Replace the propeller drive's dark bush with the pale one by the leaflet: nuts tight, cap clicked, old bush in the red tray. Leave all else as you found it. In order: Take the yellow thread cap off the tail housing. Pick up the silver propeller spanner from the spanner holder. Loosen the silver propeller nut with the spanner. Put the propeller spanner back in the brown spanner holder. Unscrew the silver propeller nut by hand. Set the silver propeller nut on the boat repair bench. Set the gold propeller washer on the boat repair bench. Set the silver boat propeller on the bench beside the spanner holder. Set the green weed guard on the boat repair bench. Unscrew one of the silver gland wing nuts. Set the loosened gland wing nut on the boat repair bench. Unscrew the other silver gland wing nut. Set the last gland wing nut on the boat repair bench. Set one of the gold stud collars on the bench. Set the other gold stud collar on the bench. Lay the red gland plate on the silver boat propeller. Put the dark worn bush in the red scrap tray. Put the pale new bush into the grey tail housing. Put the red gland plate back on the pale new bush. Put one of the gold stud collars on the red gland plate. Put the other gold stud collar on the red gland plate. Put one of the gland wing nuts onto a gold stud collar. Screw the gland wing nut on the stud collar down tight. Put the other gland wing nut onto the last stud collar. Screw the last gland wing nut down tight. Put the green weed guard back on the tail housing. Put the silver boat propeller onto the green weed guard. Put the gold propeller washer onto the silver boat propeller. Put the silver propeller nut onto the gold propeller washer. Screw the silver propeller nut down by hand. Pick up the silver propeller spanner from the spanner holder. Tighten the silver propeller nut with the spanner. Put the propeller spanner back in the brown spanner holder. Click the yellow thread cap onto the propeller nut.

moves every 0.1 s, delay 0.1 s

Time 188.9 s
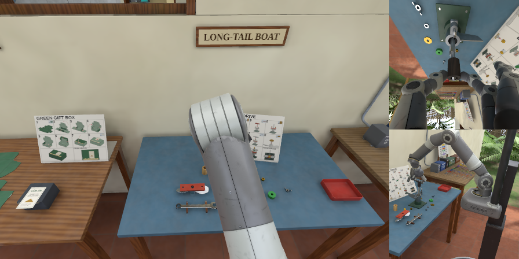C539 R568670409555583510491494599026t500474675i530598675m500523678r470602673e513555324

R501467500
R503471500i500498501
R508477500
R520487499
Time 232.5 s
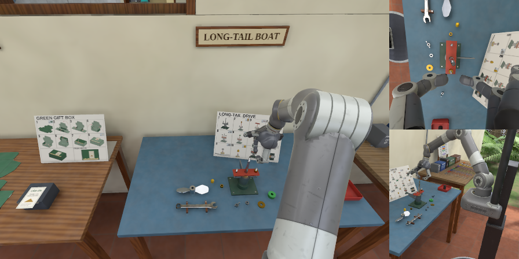C539 R575667410483598507496492600023t500476658i530624658m500522660r470621660e563551321

R463502499499500495500r500505496
R460510499499500494500r500503497
R459517499500500494500r500503497
R463522499500500494500r500501499
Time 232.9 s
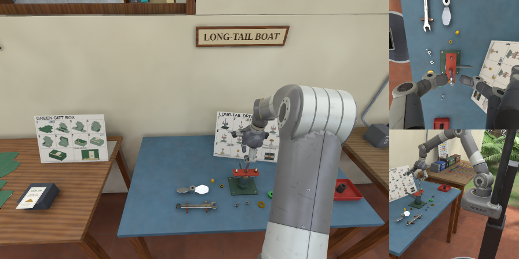C539 R560667409491599507496493600023t500475658i530624657m500522660r470624658e553548321

R469526499500500494500
R473532499500499494500
R476537499501499494500
R482541499501500494500
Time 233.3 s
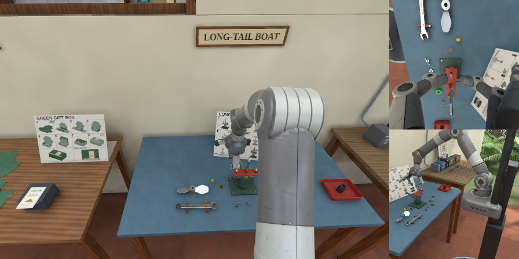C539 R547677409499600507495493600023t500475658i530624657m500522660r470625656e543551325

R487543499501500494500
R493546500500500494500
R496549500500500494500
R498547500501500495500
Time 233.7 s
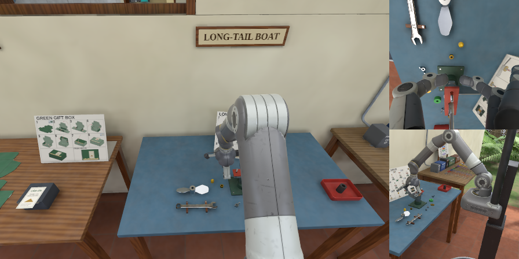C539 R540698408509599507494494600023t500475658i530624657m500522660r470625657e534559334

R499541500501499496500
R500528500
R501517500501500499500
R500508500
